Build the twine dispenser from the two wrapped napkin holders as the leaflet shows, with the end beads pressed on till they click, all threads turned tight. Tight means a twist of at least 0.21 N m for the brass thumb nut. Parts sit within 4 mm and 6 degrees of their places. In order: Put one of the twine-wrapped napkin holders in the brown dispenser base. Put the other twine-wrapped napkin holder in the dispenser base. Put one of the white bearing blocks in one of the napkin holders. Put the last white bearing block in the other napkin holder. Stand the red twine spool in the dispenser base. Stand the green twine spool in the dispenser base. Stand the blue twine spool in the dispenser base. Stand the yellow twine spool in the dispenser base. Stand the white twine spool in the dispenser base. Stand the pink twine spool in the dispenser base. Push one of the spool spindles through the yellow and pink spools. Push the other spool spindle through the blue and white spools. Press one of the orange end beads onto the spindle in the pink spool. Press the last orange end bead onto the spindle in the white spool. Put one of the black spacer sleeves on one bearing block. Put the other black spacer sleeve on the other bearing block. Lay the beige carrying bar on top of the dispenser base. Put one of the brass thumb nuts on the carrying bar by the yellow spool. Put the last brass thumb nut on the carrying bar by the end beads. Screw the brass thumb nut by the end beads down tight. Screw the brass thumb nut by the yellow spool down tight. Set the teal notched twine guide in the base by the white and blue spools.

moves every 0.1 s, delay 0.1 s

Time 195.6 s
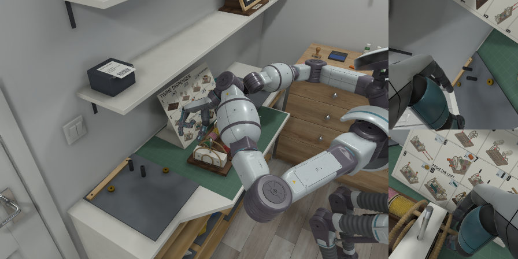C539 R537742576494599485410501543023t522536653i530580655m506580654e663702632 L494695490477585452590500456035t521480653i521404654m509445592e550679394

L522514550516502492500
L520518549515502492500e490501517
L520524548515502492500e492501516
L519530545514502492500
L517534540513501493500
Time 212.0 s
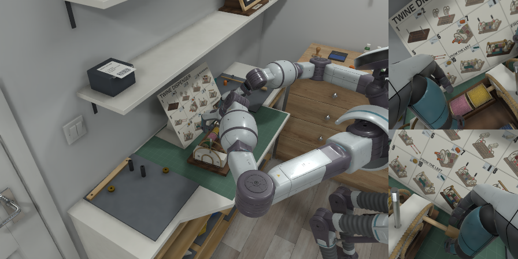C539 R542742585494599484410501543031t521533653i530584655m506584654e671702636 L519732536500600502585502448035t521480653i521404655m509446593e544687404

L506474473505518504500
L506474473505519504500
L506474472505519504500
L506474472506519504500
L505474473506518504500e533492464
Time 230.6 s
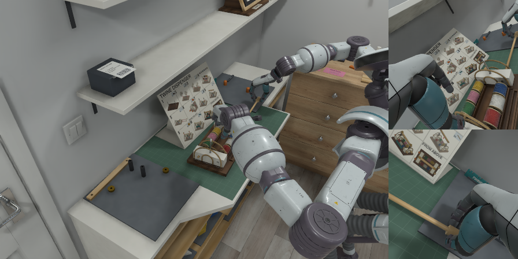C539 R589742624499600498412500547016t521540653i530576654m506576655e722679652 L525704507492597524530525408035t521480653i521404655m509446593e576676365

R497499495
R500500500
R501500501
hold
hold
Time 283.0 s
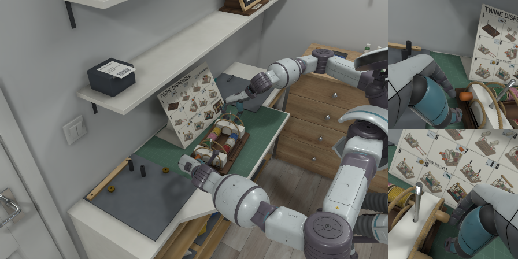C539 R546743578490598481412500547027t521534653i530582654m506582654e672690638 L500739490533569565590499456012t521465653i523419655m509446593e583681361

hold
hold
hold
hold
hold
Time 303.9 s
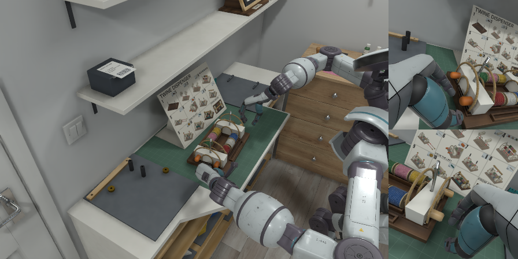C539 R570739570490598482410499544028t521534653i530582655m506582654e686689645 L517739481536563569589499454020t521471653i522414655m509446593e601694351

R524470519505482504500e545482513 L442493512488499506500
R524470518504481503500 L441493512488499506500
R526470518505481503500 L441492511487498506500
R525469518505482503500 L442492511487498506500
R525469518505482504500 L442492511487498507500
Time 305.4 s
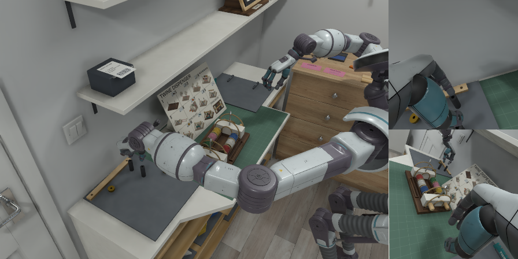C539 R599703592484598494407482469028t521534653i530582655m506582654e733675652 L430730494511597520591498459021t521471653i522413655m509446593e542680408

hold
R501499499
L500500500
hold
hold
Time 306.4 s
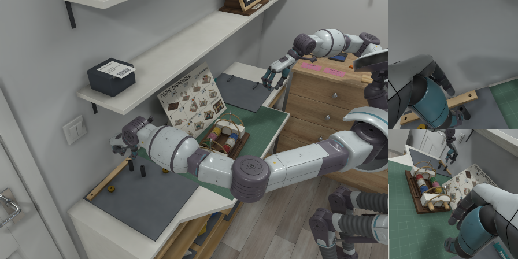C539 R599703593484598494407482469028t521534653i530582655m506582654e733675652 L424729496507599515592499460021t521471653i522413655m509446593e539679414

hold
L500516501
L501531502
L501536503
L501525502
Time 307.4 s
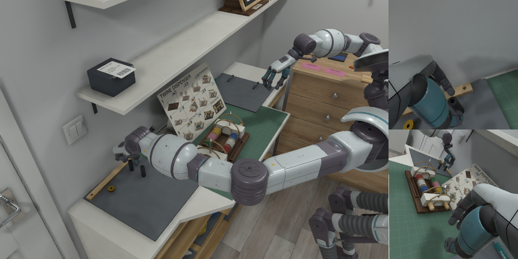C539 R599703593484598494407482469028t521534653i530582655m506582654e733675652 L424742497507599515592499460021t521471653i522413655m509446593e539682414

Lt500492500i501508500
Lt500490500i501510500
Lt500496500i501505500
Lt500497499i500504499m500500499
Lt500494498i501507498m500500496
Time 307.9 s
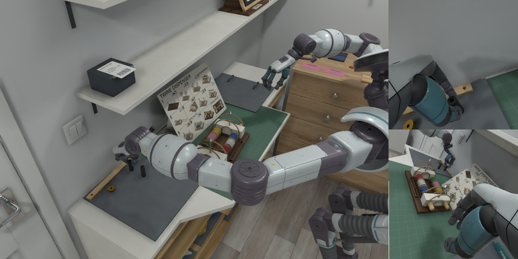C539 R599703593484598494407482469028t521534653i530582655m506582654e733675652 L424742497507599515592499460007t522462653i524423655m509446593e539682414

Lt500492498i501509498
Lm500500496
Lt501493498m500500496
Lt502492498i501507498m500500496
Lm500500496
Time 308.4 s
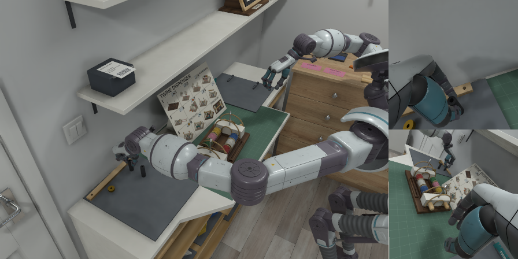C539 R599703593484598494407482469028t521534653i530582655m506582654e733675652 L424742497507599515592499460004t521460652i524426655m509446587e539682414

Lm500500496
hold
Lm500500496
hold
L501499499
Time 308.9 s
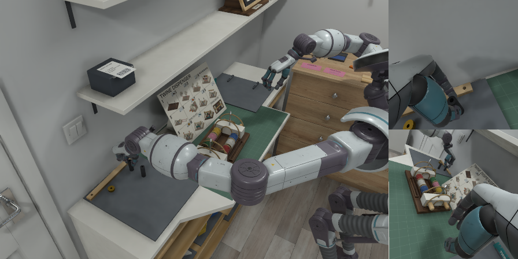C539 R599703593484598494407482469028t521534653i530582655m506582654e733675652 L424742497507599515592499460004t521460652i524426654m509446581e539682414

L501499498m500499499
hold
hold
Lt502493499i501506498
Lt502496500i500503499
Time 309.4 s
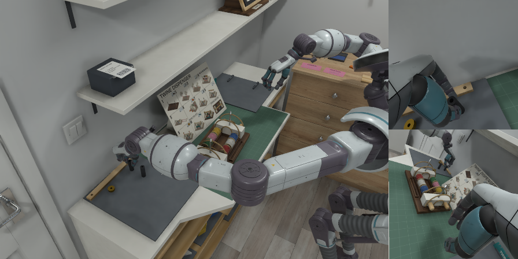C539 R599703593484598494406482469028t521534653i530582655m506582654e733675652 L424742496507599515592499460005t521460652i524426654m509445579e539682413

Lt502497500i500502500m500500502
Lm500500503
Lm500500503
Lt501496499i501505499m500500502
hold
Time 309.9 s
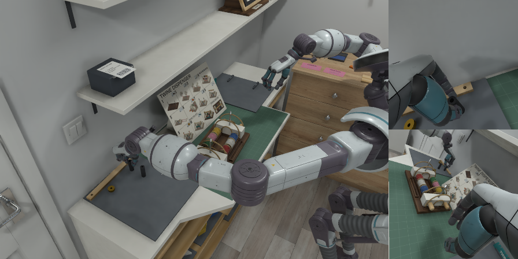C539 R599703593484598494407482469028t521534653i530582655m506582654e733675652 L424742496507599515592499460005t522460653i524424655m509445582e539682413

hold
L501490501
L504480502
L517473509500501500500t500495499i500505499
L532475517e507492484
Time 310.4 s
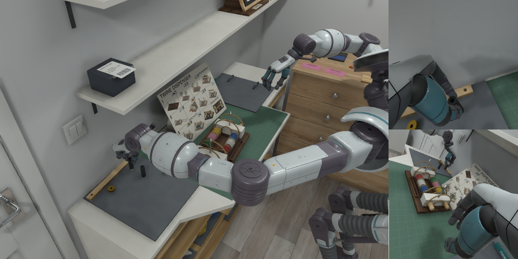C539 R599703593484598494406483469028t521534653i530582655m506582654e733675652 L425737497507599515592499460005t522460653i524425655m509445583e540682413

L542477523t501495499e509491480
L546479525500501500500t501494499i501506498
L547481526t501493499i501507498m500500499
L547480527500502499500t501492498i501508497m500500498
L548481526t501491497i501508497m500500497
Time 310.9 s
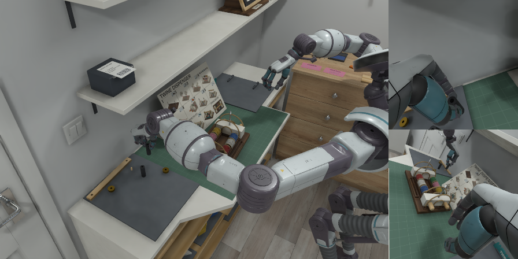C539 R599703593484598494407482469028t521534653i530582655m506582654e733675652 L447726509506599515591500459005t521460653i524425655m509445582e544679404

L548481527t502490497i502509497
L549482527500501499500i501509498
L548482527m500499499e500495499
L548484526e499494500
L548484526500502499500e499494504
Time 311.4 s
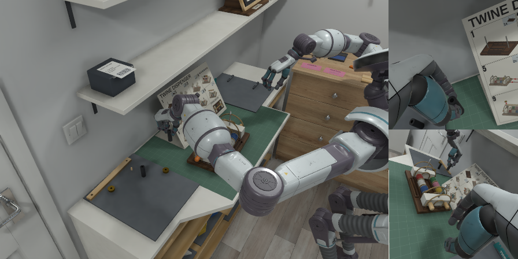C539 R599703593484598494407482469028t521534653i530582655m506582654e733675652 L471717522507599515590500457004t521459653i524425655m509444579e546678400

L549486526e499496505
L549485526e497494507
L548487526500501499500
L548487526
L549488526
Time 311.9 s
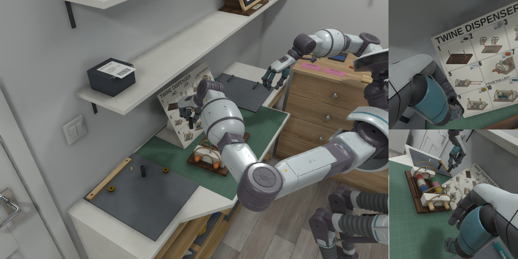C539 R599703593484598494406483469028t521534653i530582655m506582654e733675652 L495710534507599515590500456004t521459653i524425655m509444579e545675402

L550488526499501499500
L551489526499502499500e492489519
L552489527e491488521
L552489527e491486523
L551491525500501499500
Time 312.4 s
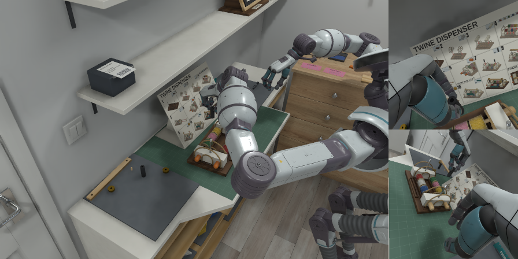C539 R599703593484598494406483469028t521534653i530582655m506582654e733675652 L521704547508599514589500454004t521459653i524425655m509444579e541671411

L548491524
L543492522
L529498515
L513503507
L502504501
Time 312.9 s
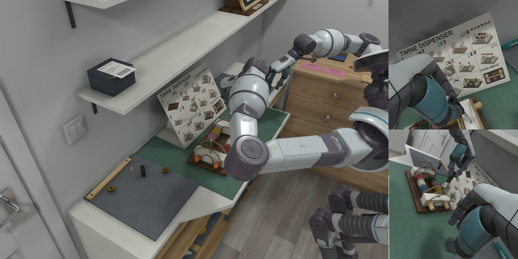C539 R599703593484598494406482469028t521534653i530582655m506582654e733675652 L541701557508599514589500454004t521459653i524425655m509444579e537666424

hold
L500500499500501500500
L500500500
hold
L500501501
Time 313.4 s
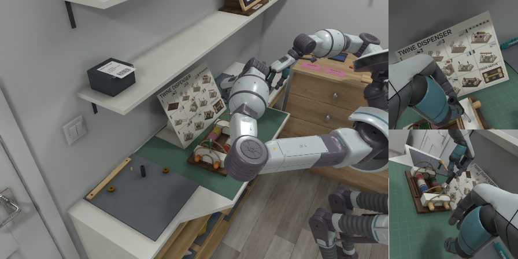C539 R599703593484598494407482469028t521534653i530582655m506582654e733675652 L541702557508599514588499453004t521459653i524425655m509444579e537667424

L501503501501500501500
L501505501501500502500
L501505501501500503500
L501505501
L501505501e500499499
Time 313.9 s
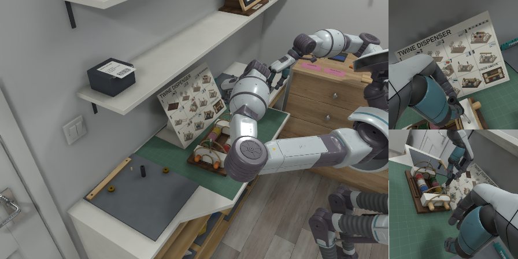C539 R599703593484598494406482469028t521534653i530582655m506582654e733675652 L541703558505599515588502453004t521459653i524425655m509444579e537667424

L500505500e501497499
L499504500e500500498
L500506499e500503499
L500505500
hold
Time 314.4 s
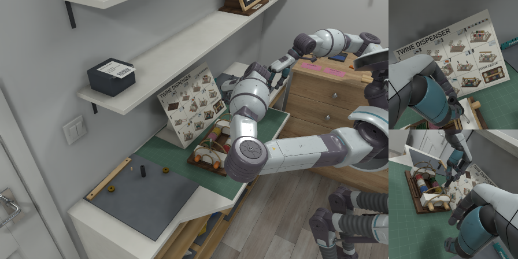C539 R599703593483598494407482469028t521534653i530582655m506582654e733675652 L542706558505599516588503453004t521459653i524425655m509444579e537667424

L500501500
hold
hold
L500513500
L500526500
L500534500
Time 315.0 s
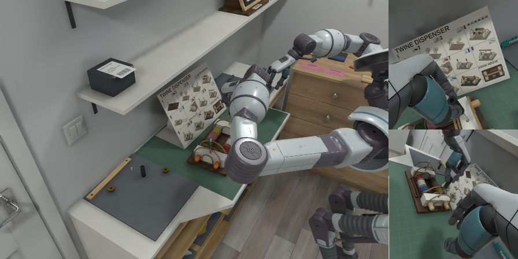C539 R599703593483598494407482469028t521534653i530582655m506582654e733675652 L542710558505599515588502453004t521459653i524425655m509444579e537668423

L500532500
L500528500e499508498
L500524500e500505498
L500517500e500503498
L501513500
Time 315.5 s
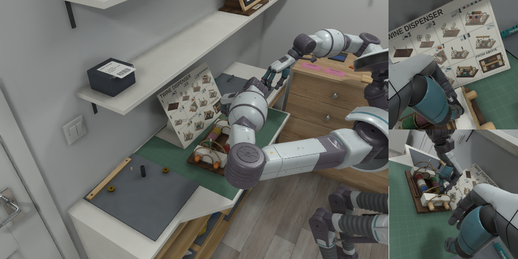C539 R599703593484598494407482469028t521534653i530582655m506582654e733675652 L542724558505599515588502453004t521459653i524425655m509444579e536673423

hold
hold
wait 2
Lt501496499i501505499
Lt500499500i500500501
Lt500501500i500499500
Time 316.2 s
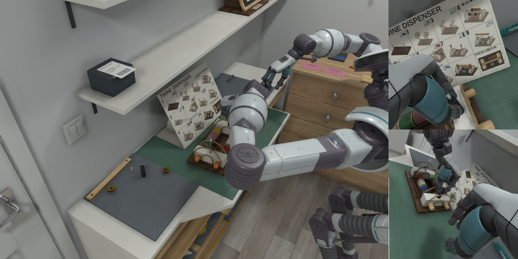C539 R599703593484598494407482469028t521534653i530582655m506582654e733675652 L542726558505599516588503453005t522460653i524425655m509444579e536674422

hold
L500501500t500501500i500500499
Lt500501500i500499500
Lt500505500i499495500m500500501
Lt500507500i499492499m500499504
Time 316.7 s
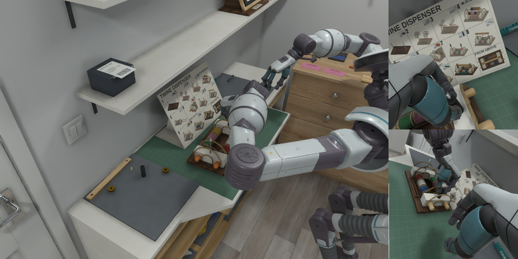C539 R599703593484598494407482469028t521534653i530582655m506582654e733675652 L542726558505599516588503453008t521462653i524423655m509444579e536674422

Lt500505500i499494499m500502508
Lt500501500i500498500m500504507
Lm499501507
Lm499500506
L500490500m500499504
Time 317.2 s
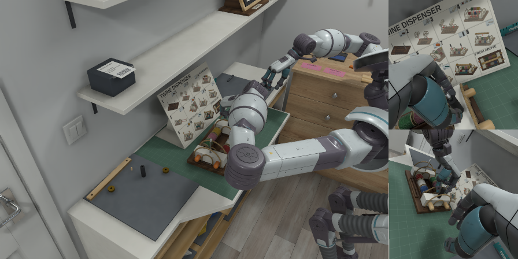C539 R599703593484598494407482469028t521534653i530582655m506582654e733675652 L542726558505599516588503453015t521467653i523417655m509446589e536674422

L500472500m500500503
L493465495t500504500i499497500
L481474486t500505500i499496500
L467490476500499499500e511503470
L456501470e514506465
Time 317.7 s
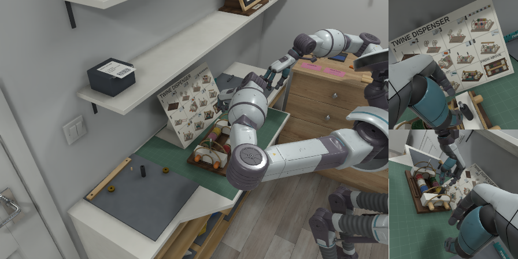C539 R599703593483598494407482469028t521534653i530582655m506582654e733675652 L537715554505599515588503453020t521471653i522414655m508446593e537672420

L452506467e515509464
L452507466500499500500e516510466
L453507466500498500500
L452507467
L452508467500499500500
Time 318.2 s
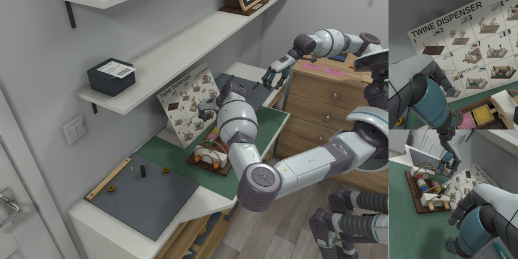C539 R599703593483598494407482469028t521534653i530582655m506582654e733675652 L514718538506599516589501455021t521471653i522413655m508446593e545676403

L452508466500499500500
L452507466
L452507466500499500500
L452507467500499500500
L452507467500498500500
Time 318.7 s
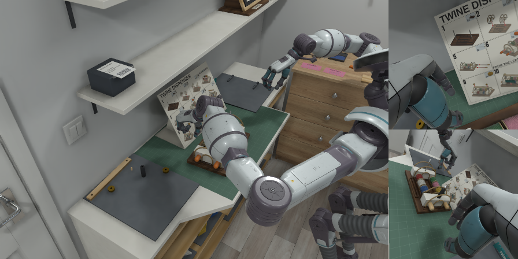C539 R599703593483598494407482469028t521534653i530582655m506582654e733675652 L490722521507599515590500456021t521471653i522413655m508446593e550680393

L452507467
L452507466
L453507466500499500500
L452507467
L452508467e497498503
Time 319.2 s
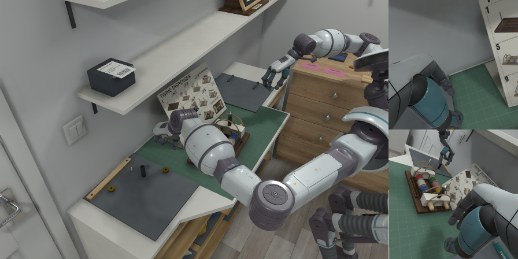C539 R599703593483598494407482469028t521534653i530582655m506582654e733675652 L466725505508598516590499457021t521471653i522413655m508446593e552681391

L452507467499498501500e496497505
L453507466e494497507
L453507467e492499511
L462506474500499500500e493499509
L480503487
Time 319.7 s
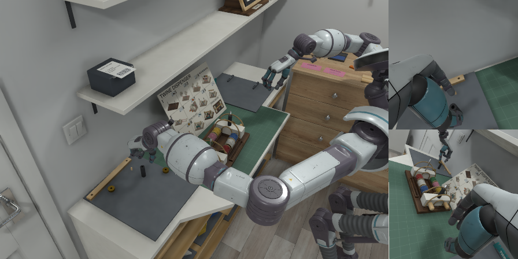C539 R599703593483598494407482469028t521534653i530582655m506582654e733675652 L442729488508599515591499459021t521471653i522413655m508446593e550681394

hold
L501498501
hold
L500503500
L500517501
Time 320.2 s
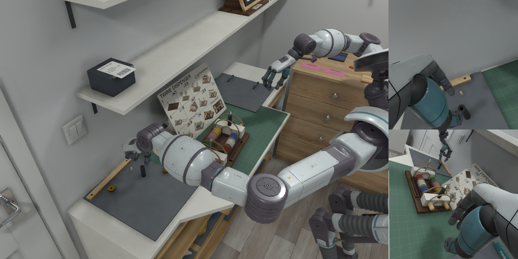C539 R599703593484598494407482469028t521534653i530582655m506582654e733675652 L439729486508599515591499459021t521471653i522413655m508446593e549680396

L501531502
L502533503
L501525503
L501512501
hold
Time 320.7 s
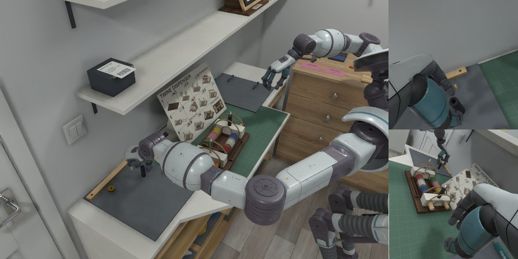C539 R599703593484598494406482469028t521534653i530582655m506582654e733675652 L439742487508599515591499459021t521471653i522413655m508446593e548682396

L501500500
Lt500497500i500503500
Lt500494500i501506500
Lt500491500i501509500
Lt500489500i501511500
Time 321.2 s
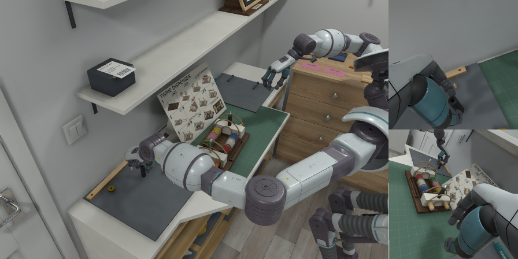C539 R599703593484598494407482469028t521534653i530582655m506582654e733675652 L439742487508599515591499459015t521467653i523417655m508446593e549682396

Lt500491500i500506500
Lt500497500i500505500
Lt501499499i501505498m500500499
Lt501496498i501508497m500500497
Lt501491497i501510497m500501496
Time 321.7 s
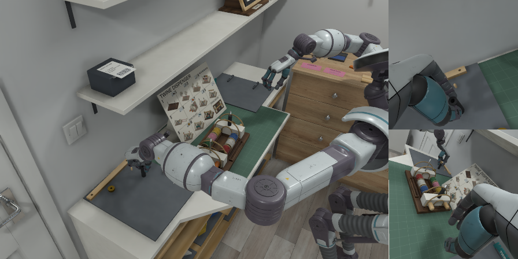C539 R599703593484598494407482469028t521534653i530582655m506582654e733675652 L439742487508599515591499459006t521462653i524425655m508446592e549682396

Li501508498m500500496
Lm500500496
Lt502491498m500500496
Lm500500496
hold
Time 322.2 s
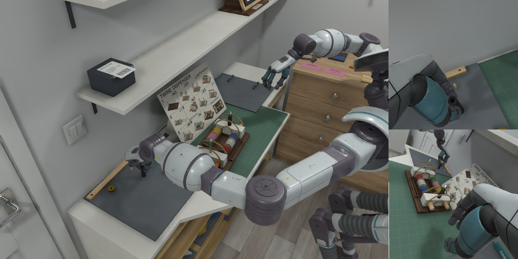C539 R599703593484598494407482469028t521534653i530582655m506582654e733675652 L439742487508599515591499459004t520461653i524426655m509446586e549682396

L500494500m500500496
L501485500
L509475503t503491498m500500496
L522470507500501500500
L534468510500502500500m500499498
